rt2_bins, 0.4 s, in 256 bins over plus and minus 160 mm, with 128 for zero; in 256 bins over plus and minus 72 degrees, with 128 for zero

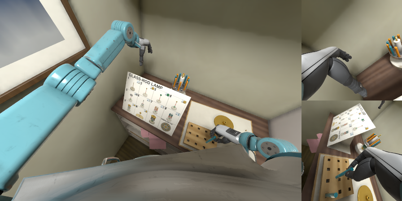R 193 -356 162, 0 0 -100, 94 35 0, 0, tips 15 37 124, 16 58 126, 7 44 65. L 655 -57 356, 10 -11 -99, -80 58 -15, 96, tips 15 12 123, 21 -106 124, 4 -106 125. Base. Camera 99 -9 702, 57 -8 -82, -14 -99 0

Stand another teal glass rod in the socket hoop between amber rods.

0 190 115 171 129 128 140 255 128 128 128 128 128 128 128 129 127 128 128 128 128 128 128 0 128 128 128 128 128 128 128 128 128 128 128 128
